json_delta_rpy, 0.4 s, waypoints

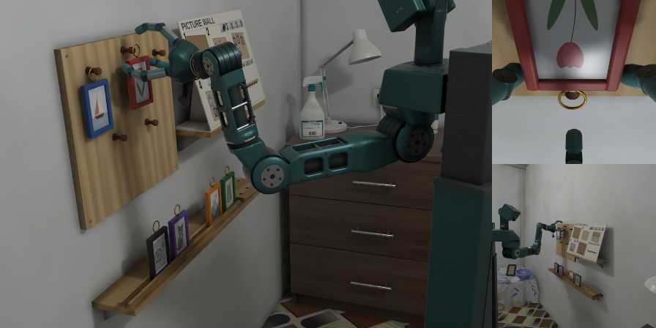R 510 426 1305, 89 42 17, -45 75 49, 90, tips 0 -58 153, 47 27 153, -42 24 152. Base. Camera -629 1132 1473, 71 -63 -32, -67 -74 -4

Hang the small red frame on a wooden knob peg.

{"arm": {"position": {"x": 18.3, "y": 8.6, "z": -1.3}, "rotation": {"roll": 0.1, "pitch": 0.0, "yaw": 0.0}, "grip": 0.51, "thumb": {"thumb_x": 0.0, "thumb_y": 2.3, "thumb_z": 0.0}, "index": {"index_x": -3.0, "index_y": -2.0, "index_z": 0.0}, "middle": {"middle_x": -1.0, "middle_y": 0.0, "middle_z": 0.0}}}
